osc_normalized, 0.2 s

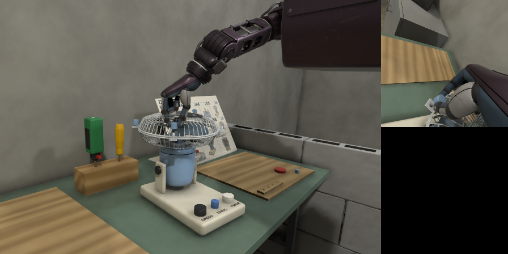R 390 72 252, 0 0 -100, 51 86 0, 3, tips 13 29 104, 13 51 105, 5 38 52, -8 36 47, -18 35 43. Base. Camera -127 381 363, 81 -55 -20, -56 -83 4

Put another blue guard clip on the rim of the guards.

[0.002, -0.001, -0.025, 0.000, 0.000, 0.000, 1.00, 0.000, 0.000, 0.000, 0.000, 0.000, 0.000, 0.000, 0.000, 0.000, 0.000, 0.000, 0.000, 0.000, 0.000, 0.000, 0.000, 0.000, 0.000]
